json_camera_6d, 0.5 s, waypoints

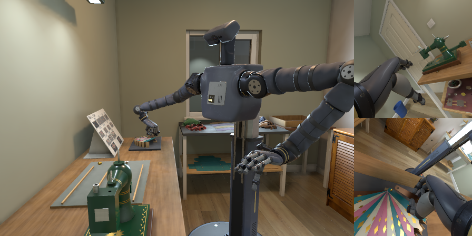R -176 136 1645, 0 99 15, 96 5 -27, 8, tips 17 30 107, 18 61 108, 6 44 70, -10 40 63, -22 39 57. L 225 195 724, -59 75 -28, 58 64 49, 96, tips 15 12 123, 21 -106 124, 4 -106 125, -13 -107 122, -28 -104 102. Base. Camera 459, -1 -99 -16
{"right": {"position": [-0.176, 0.136, 1.645], "rotation": [0.278, -0.145, 0.950, 0.961, 0.047, -0.274], "gripper": 0.008, "thumb": [0.017, 0.030, 0.107], "index": [0.018, 0.061, 0.108], "middle": [0.006, 0.044, 0.070], "ring": [-0.010, 0.040, 0.063], "little": [-0.022, 0.039, 0.057]}, "left": {"position": [0.225, 0.195, 0.724], "rotation": [-0.552, -0.129, 0.824, 0.585, 0.645, 0.493], "gripper": 0.096, "thumb": [0.015, 0.012, 0.123], "index": [0.021, -0.106, 0.124], "middle": [0.004, -0.106, 0.125], "ring": [-0.013, -0.107, 0.122], "little": [-0.028, -0.104, 0.102]}, "base": [0.000, 0.000, 0.000]}

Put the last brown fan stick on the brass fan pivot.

{"right": {"position": [-0.175, 0.135, 1.653], "rotation": [0.265, -0.156, 0.951, 0.964, 0.046, -0.261], "gripper": 0.006, "thumb": [0.017, 0.030, 0.106], "index": [0.018, 0.058, 0.107], "middle": [0.006, 0.044, 0.070], "ring": [-0.010, 0.040, 0.063], "little": [-0.021, 0.039, 0.057]}, "left": {"position": [0.225, 0.195, 0.724], "rotation": [-0.552, -0.129, 0.824, 0.585, 0.644, 0.493], "gripper": 0.096, "thumb": [0.015, 0.012, 0.123], "index": [0.021, -0.106, 0.124], "middle": [0.004, -0.106, 0.125], "ring": [-0.013, -0.107, 0.122], "little": [-0.028, -0.104, 0.102]}, "base": [0.000, 0.000, -0.001]}
